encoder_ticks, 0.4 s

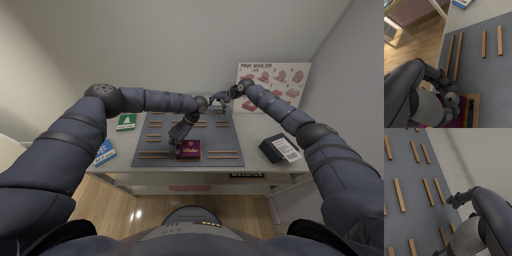R joints 64 30 -65 65 77 -54 -19, 681 -150 89, 1 2 -100, 71 71 2, 95, tips 16 -9 124, 24 102 126, 7 102 126, -10 40 66, -21 39 59. L joints 86 5 -111 76 100 -105 -167, 468 67 74, 0 0 -100, 53 -85 0, 19, tips 15 -29 125, 24 -62 126, 6 -63 125, -10 -43 57, -22 -42 52. Torso joints 711. Base. Head 0 52. Camera 125 0 616, 61 0 -79, 0 -100 0
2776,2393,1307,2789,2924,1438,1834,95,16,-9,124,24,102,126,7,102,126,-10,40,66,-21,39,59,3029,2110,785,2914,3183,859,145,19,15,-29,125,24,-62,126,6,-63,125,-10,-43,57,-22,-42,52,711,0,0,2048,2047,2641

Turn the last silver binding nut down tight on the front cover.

2776,2393,1307,2788,2924,1437,1834,95,16,-9,124,24,102,126,6,101,125,-10,40,66,-21,39,59,3016,2120,803,2867,3248,865,248,27,15,-24,124,24,-67,126,6,-67,125,-10,-43,56,-22,-42,51,711,0,0,2048,2048,2639
